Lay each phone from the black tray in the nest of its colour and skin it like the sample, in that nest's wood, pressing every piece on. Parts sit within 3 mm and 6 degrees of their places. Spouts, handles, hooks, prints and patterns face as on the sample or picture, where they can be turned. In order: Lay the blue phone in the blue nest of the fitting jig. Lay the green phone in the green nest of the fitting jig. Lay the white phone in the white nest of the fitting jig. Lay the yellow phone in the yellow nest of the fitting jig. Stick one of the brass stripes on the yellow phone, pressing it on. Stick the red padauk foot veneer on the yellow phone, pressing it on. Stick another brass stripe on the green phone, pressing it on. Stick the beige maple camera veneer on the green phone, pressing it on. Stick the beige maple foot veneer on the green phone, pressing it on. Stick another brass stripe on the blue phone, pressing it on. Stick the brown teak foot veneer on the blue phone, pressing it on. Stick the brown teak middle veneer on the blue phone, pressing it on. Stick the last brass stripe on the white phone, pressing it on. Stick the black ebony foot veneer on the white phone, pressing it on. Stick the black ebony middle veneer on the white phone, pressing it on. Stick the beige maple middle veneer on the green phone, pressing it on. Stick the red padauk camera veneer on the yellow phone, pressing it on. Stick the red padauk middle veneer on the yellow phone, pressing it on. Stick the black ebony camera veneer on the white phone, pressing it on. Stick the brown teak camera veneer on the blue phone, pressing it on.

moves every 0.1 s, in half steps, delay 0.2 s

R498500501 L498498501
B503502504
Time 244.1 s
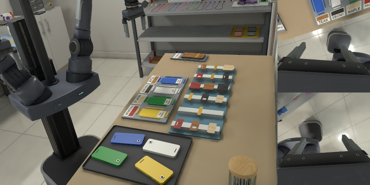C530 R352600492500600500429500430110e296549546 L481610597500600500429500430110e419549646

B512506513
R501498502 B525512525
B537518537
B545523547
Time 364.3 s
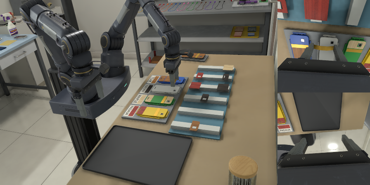C530 R440623453500600500461500408110e393549513 L520666551500600500461500408060e491563610

L491512501
hold
hold
hold
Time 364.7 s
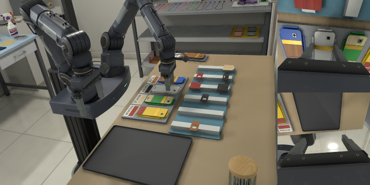C530 R440623453500600500461500408110e393549513 L515669550500600500461500408060e489563607

hold
L500506500
L500512500
L501514502
L499510503
hold
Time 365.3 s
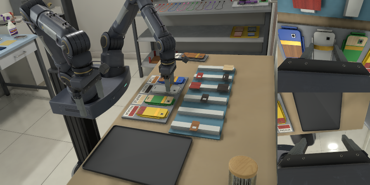C530 R440623453500600500461500408110e393549513 L515671550500600500461500408060e490564606

L499502503500500500507
hold
hold
hold
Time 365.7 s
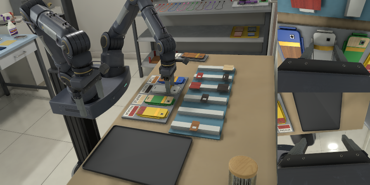C530 R440623453500600500461500408110e393549513 L515672550500600500461500408060e490565606

hold
hold
L498496501
L498490501
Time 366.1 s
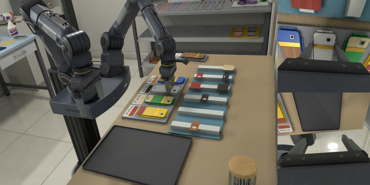C530 R440623453500600500461500408110e393549513 L515672550500600500461500408067e491565606

L498484501
L499486503
hold
hold
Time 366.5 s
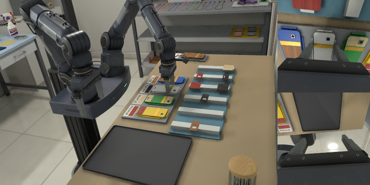C530 R440623453500600500461500408110e393549513 L515670550500600500461500408067e490564607

L498500501500500500460
L497500502500500500460
L498498504500500500460
L499498503
hold
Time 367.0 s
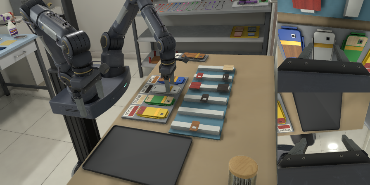C530 R440623453500600500461500408110e393549513 L515670550500600500461500408067e490564607

L499500503499500498460
L499498503499500498470
hold
hold
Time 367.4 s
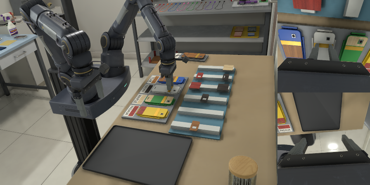C530 R440623453500600500461500408110e393549513 L515670550500600500461500408023e490564607

hold
L498500501
L498506501
L499512503
L499510503
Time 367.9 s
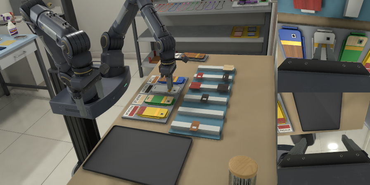C530 R440623453500600500461500408110e393549513 L515670550500600500461500408013e490564606

L499506503
L499504503
L499504503
L499506503
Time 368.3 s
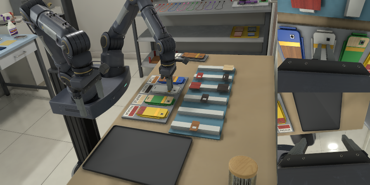C530 R440623453500600500461500408110e393549513 L515672550500600500461500408013e490564606

L499508503
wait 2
L499496503
L502482503
L518462505
L537452509499500498540
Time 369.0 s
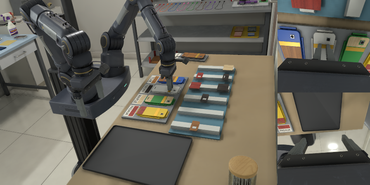C530 R440624453500600500461500408110e393549513 L516671550500600500461500408013e490564606

L567464513499500498540
L593478517499500498540
L607490519498500497540
L611496521498500497540
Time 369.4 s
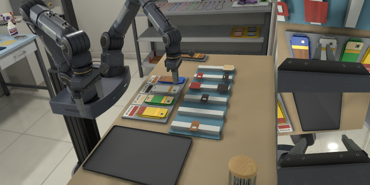C530 R440623453500600500461500408110e393549513 L528663552501600499461500408013e493565610

L608498521499500496540
L613500520499500496533
L609500518499500496500
L607500519498500497500
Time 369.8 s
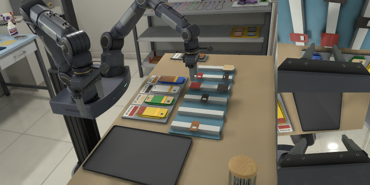C530 R440623453500600500461500408110e392549513 L552663556503600499461500408067e502573610

L607498519497500495500
L606500518
L592504515499500496500
L578510512499500496500
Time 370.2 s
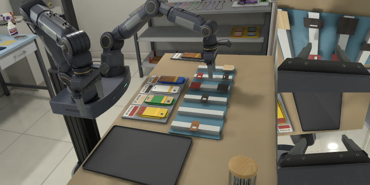C530 R440623453500600500461500408110e392549513 L575663559505600497461499408073e511587607

L553512510
L528514505498500497500
L509508503
hold
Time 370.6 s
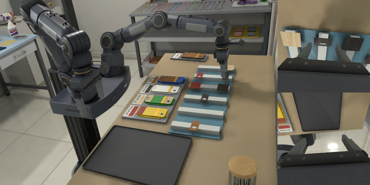C530 R440623453500600500461500408110e392549513 L587666561507600497461500408073e516601604

hold
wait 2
L500508500
L500518500
L501522502
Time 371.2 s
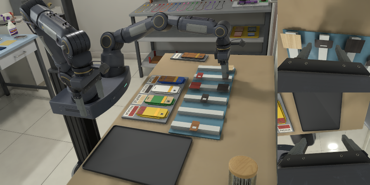C530 R440623453500600500461500408110e392549513 L587666561508600496461500408073e516601604

L499518503
L498512501
hold
L498500501
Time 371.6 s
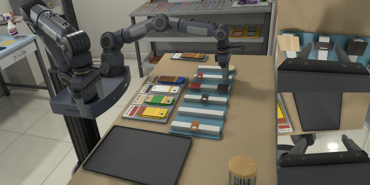C530 R440623453500600500461500408110e392549513 L588670561508600496461500408073e516603603

L497498502499498498484
hold
L499498503500500500500
hold
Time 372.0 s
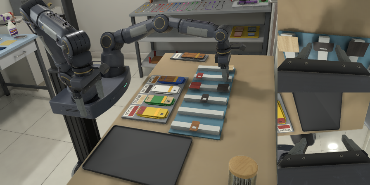C530 R440623453500600500461500408110e392549513 L588671561508600496462500408073e516602604

hold
L497498502
hold
L497490502
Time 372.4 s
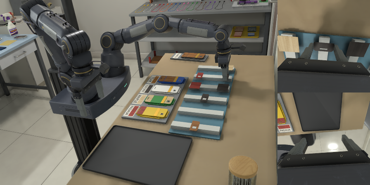C530 R440623453500600500461500408110e392549513 L588671561508600496461500408061e517603603

L497480502500500500495
L484470501
L467466501
L437470499
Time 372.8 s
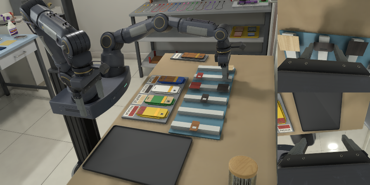C530 R440623453500600500461500408110e392549513 L587669561508600496461500408061e516600604

L411480500
L395490498
L392496498e457426529
L388500499
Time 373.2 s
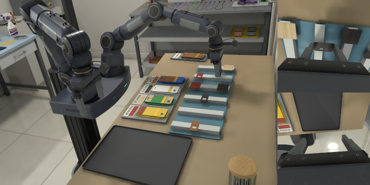C530 R440623453500600500461500408110e392549513 L573664560509600496462500408061e508581610

L388500499
L390500497
L390500497
L391498499
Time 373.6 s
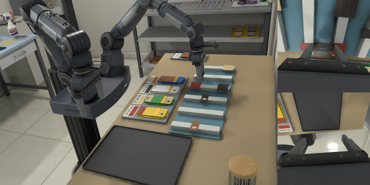C530 R440623453500600500461500408110e392549513 L553664559509600496462500408061e501571614

L391498499
L392498498
L392500498
L392502498
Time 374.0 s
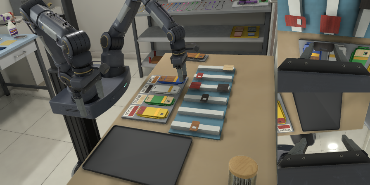C530 R440623453500600500461500408110e393549513 L528664558508600496461500408061e488559616

L397504497
L407510498
L427518499
L457522500500500500500
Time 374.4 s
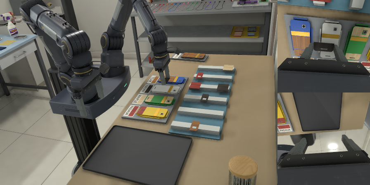C530 R440623453500600500461500408110e393549513 L508664558508600496461500408061e481555615

L479520502
L492512503
hold
hold
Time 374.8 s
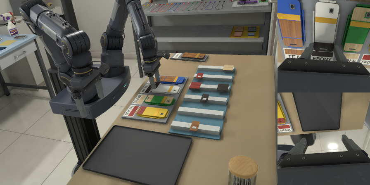C530 R440623453500600500461500408110e393549513 L498669557508600497462500408061e478555612

hold
hold
L501498502
hold
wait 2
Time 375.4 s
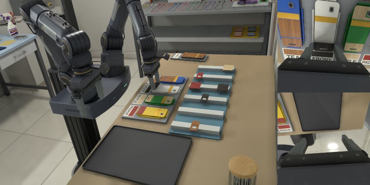C530 R440623453500600500461500408110e393549513 L498669557508600496461500408061e478555612

L501506502
L501512502
L501512502
L499508503
L499506503
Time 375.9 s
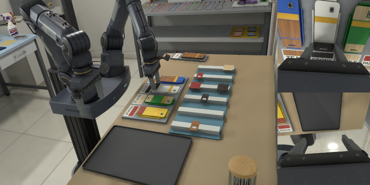C530 R440623453500600500461500408110e393549513 L498671557508600497461500408061e478555611

L499502503500500500510
L499500503500500500506
hold
hold
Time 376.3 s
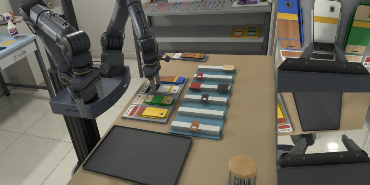C530 R440623453500600500461500408110e393549513 L498672557508600497461500408064e479556610

hold
hold
L499498503501500502500
L497492502504500509500
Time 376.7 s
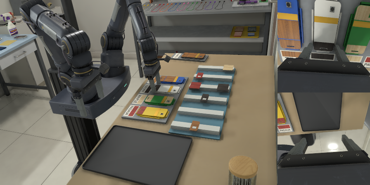C530 R440623453500600500461500408110e393549513 L498672557508600497461500408067e479556610

L497486502506500515500
L497488502503500512500
hold
L497498502501500502500
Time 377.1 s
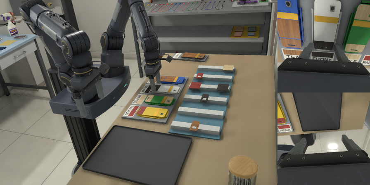C530 R440623453500600500461500408110e393549513 L498670557501600499462500408067e481556611

L499498503500500500472
hold
hold
hold
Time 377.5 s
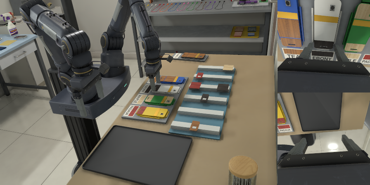C530 R440623453500600500461500408110e393549513 L498670557500600500461500408067e482557611

hold
hold
L498500501
L498506501
L499510503
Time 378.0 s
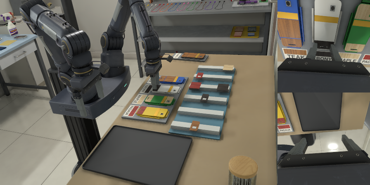C530 R440623453500600500461500408110e393549513 L498670557500600500461500408039e482557611

L499510503
L499506503
L499504503
L499504503
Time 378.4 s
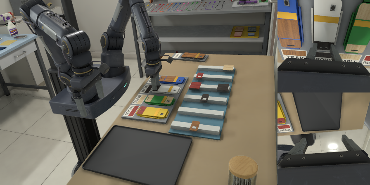C530 R440623453500600500461500408110e393549513 L498672557500600500461500408039e482557610

L499506503
L499508503
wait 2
L499496503
L501480502
L515462497
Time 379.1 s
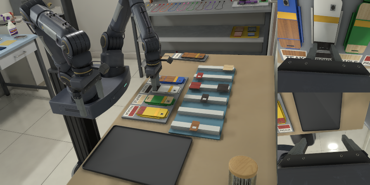C530 R440623453500600500461500408110e393549513 L498672557500600500461500408039e482558610

L533454492499500498534
L565464485498500497500
L588478479499500496500
L604490475499500496500
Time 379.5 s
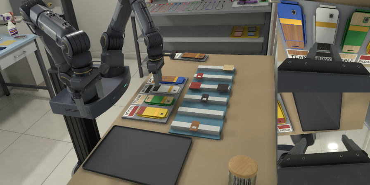C530 R440623453500600500461500408110e393549513 L505664555501600499461500408039e483557613

L606496474497500495500e546536483
L607498476497500495500
L604498475497500492500
L603498474497500492500
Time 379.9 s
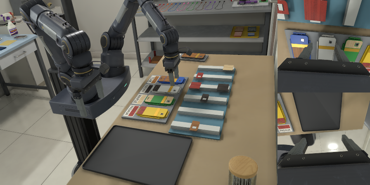C530 R440623453500600500461500408110e393549513 L527663550504600498461500408073e492564609

L606498474497500492500
L604500475497500495500
L606500474497500495500
L603500474497500492500
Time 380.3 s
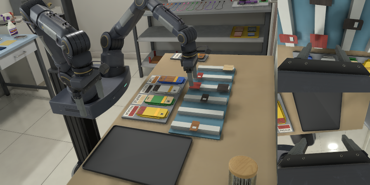C530 R440623453500600500461500408110e392549513 L549663544508600497461500408073e500575603

L599500474497500492500
L588502477
L573508482497500495500
L547512490
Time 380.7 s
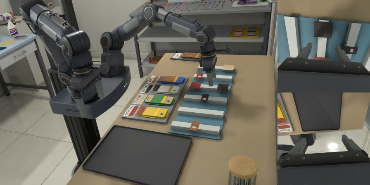C530 R440623453500600500461500408110e392549513 L570664538511599495461500408073e508592595

L524510496498500494500
L509506499
hold
hold
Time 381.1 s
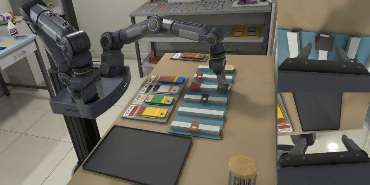C530 R440623453500600500461500408110e392549513 L577666536514599494461500408073e510601591

hold
hold
hold
L498498504
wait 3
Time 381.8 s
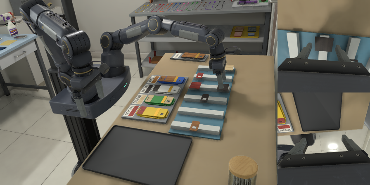C530 R440623453500600500461500408110e392549513 L577666536515599494461500408073e510601591

L498508501
L500520500
L501524502
L499516503
L499510503
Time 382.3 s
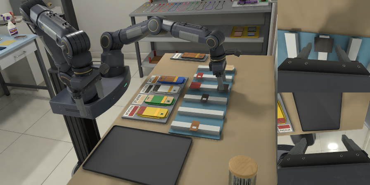C530 R440623453500600500461500408110e392549513 L577670536514599494461500408073e510602591

hold
L499502503
hold
L497498502498500501484
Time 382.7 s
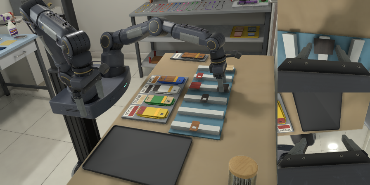C530 R440623453500600500461500408110e392549513 L578671536515599494461500408073e510603591

hold
hold
hold
hold
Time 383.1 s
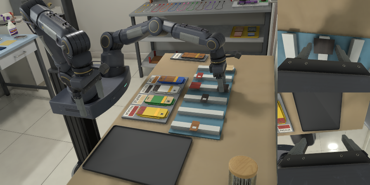C530 R440623453500600500461500408110e392549513 L577671536514599494461499408062e510603591

hold
L499494503500500500495
L499486503
L491476504
L474466508
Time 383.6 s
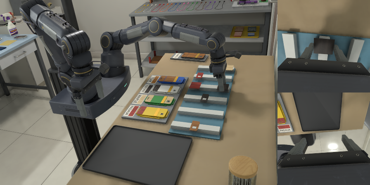C530 R440623453500600500461500408110e392549513 L578670536514599494461500408061e510603591

L451466514
L425476522
L407486527
L392492530500500500500
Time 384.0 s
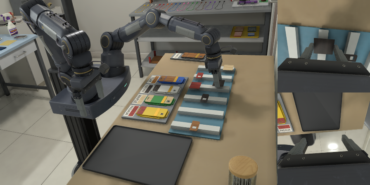C530 R440623453500600500461500408110e392549513 L568664538514599494461500408061e506588596

L389498529
L385500530e454434536
L386500531e456442532
L386500531e453448527
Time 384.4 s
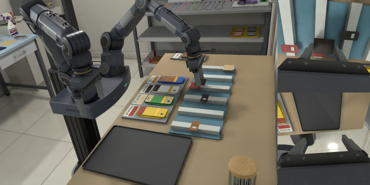C530 R440623453500600500461500408110e392549513 L546663544515599493461500408061e496570605

L388500530e450452522
L389502529e451460521
L397504526
L408512524
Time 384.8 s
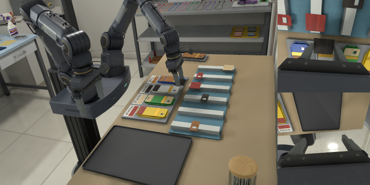C530 R440623453500600500461500408110e393549513 L523664550515599493461500408061e486560610

L430520518
L460522512
L481520508
hold
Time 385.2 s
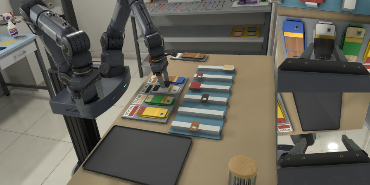C530 R440623453500600500461500408110e393549513 L508667553515599494461500408061e480556611

hold
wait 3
L500500500
hold
hold
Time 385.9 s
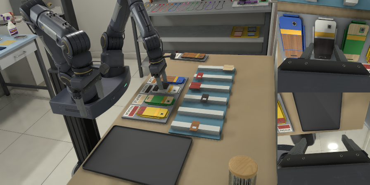C530 R440623453500600500461500408110e393549513 L507669553514599494461500408061e480556610

hold
L499504503
L499512503
L499514503
L499510503
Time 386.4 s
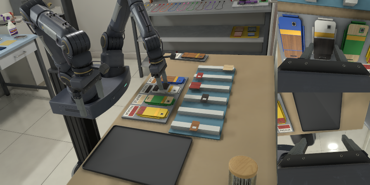C530 R440623453500600500461500408110e393549513 L507669553514599494461500408061e480556610

hold
L499502503500498500510
L501500502500498500506
hold
